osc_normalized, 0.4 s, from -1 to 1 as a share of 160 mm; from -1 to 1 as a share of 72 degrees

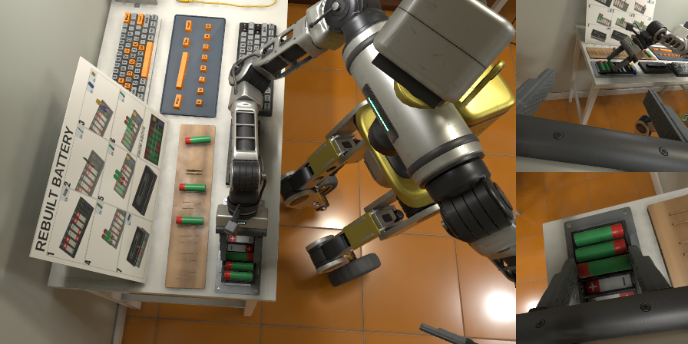R 416 82 37, 29 57 -77, 89 -45 0, 64. L 224 407 238, 63 -72 -29, -74 -67 4, 110. Base. Camera 499 264 1059, -18 -32 -93, -92 40 4

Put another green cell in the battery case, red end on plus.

[0.001, -0.001, -0.020, 0.000, 0.000, 0.000, -0.02, 0.000, 0.000, 0.000, 0.000, 0.000, 0.000, -1.00, 0.000, 0.000, 0.000]
